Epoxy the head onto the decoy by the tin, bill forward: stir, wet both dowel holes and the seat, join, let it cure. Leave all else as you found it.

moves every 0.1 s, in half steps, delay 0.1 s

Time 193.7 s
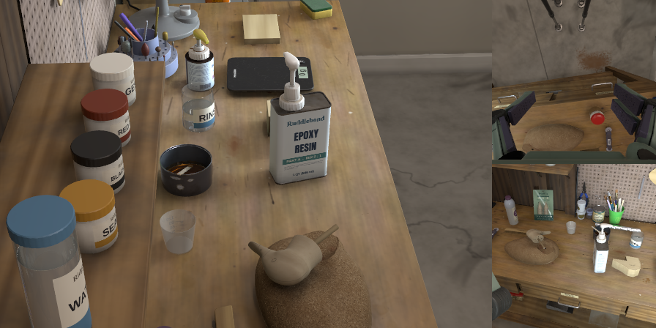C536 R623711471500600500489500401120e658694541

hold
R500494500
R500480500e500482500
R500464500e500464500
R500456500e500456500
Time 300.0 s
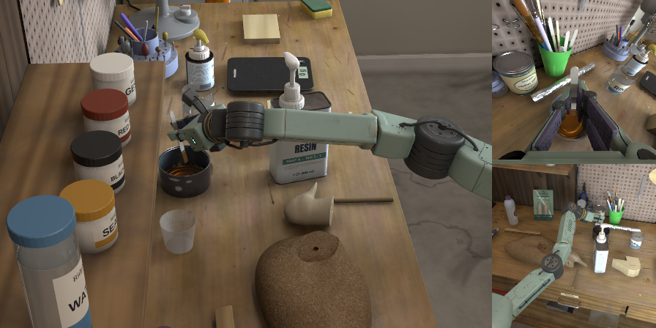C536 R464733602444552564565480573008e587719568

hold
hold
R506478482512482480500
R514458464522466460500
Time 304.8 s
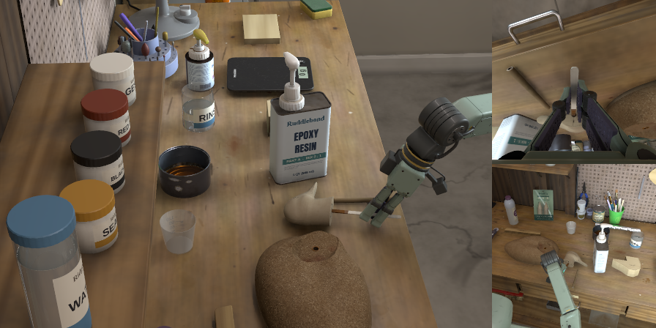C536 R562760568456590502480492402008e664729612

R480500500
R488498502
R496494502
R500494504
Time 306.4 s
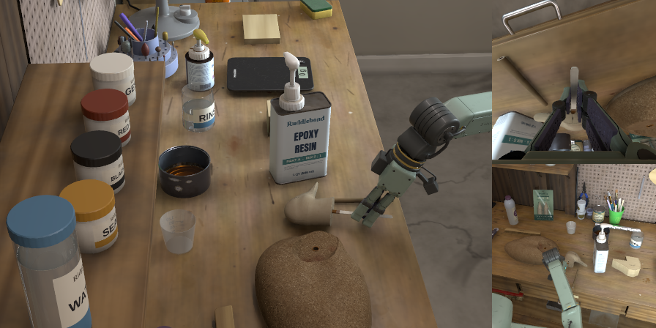C536 R558760568456590502480492402008e660729612

R496496504
R502496504
R502498504
R500502502
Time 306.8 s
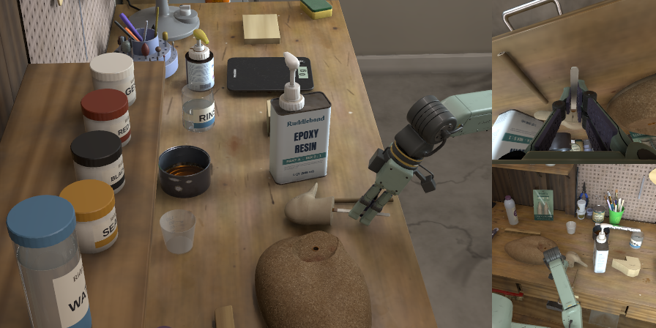C536 R557759569456590502480492402008e659728612

R500506502
R500506500
R500506498
R500504496
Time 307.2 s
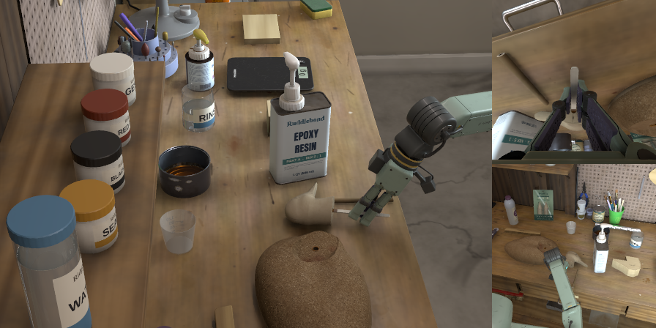C536 R557760569456590502480492402008e660729612

R500502496
R500498498
R498494498
R492496500
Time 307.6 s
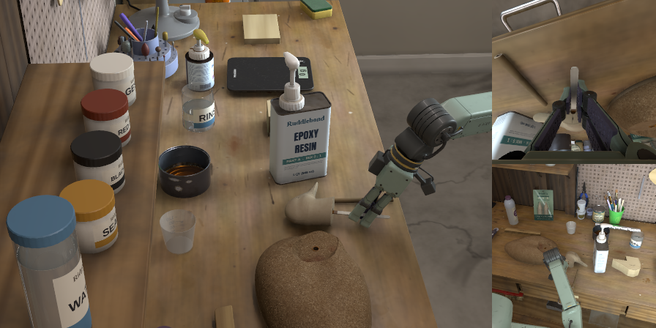C536 R557760569456590502480492402008e659729612

R488498502
R492498502
R498496502
R500496504
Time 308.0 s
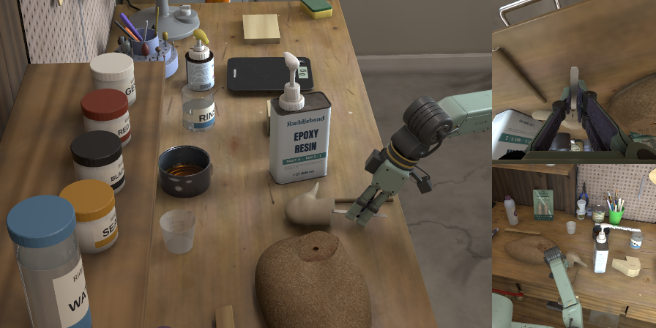C536 R555760569456590502480492402008e658728612

R500498506
R500502504
R500506502
R500508500
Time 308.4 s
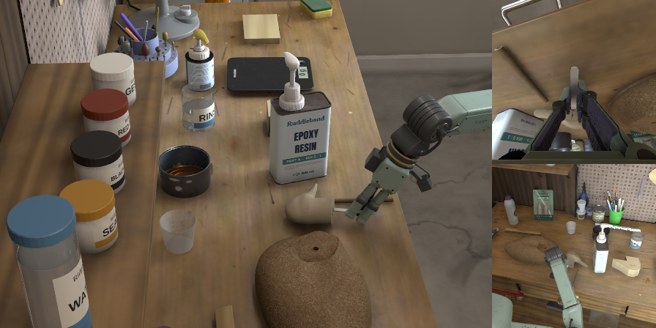C536 R555760570456590502480492402008e658728612

R500506498
R500504496
R500500496
R500496496
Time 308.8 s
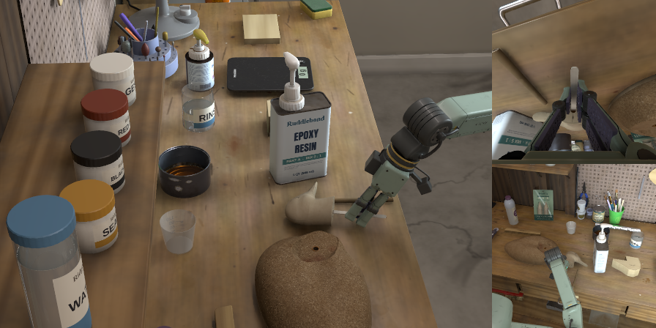C536 R555761569456590502480492402008e658729612

R500494498
R500496502
R500500504
hold
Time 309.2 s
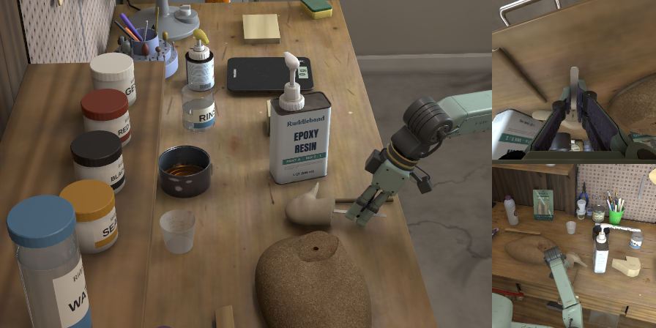C536 R555760569456590502480492402008e658728612

hold
R502500500
R506500498
R518498496
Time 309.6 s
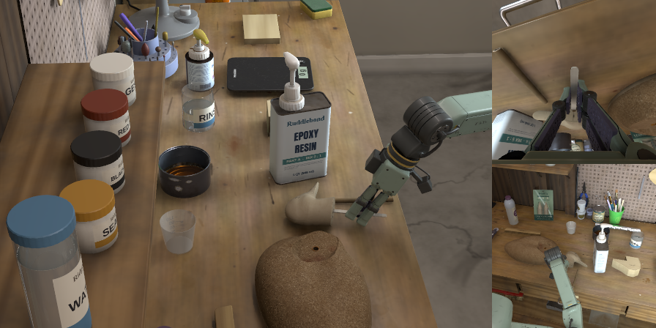C536 R556760569456590502480492402008e658729612

R528498494
R534498492
R534498492
R534498494
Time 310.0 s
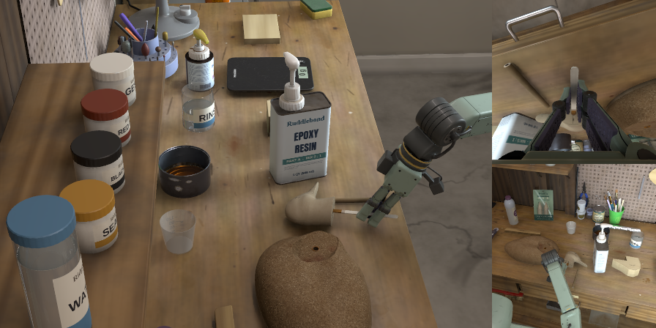C536 R562760568456590502480492402008e663729612

R534500492
R530504488
R524506484
R514506488
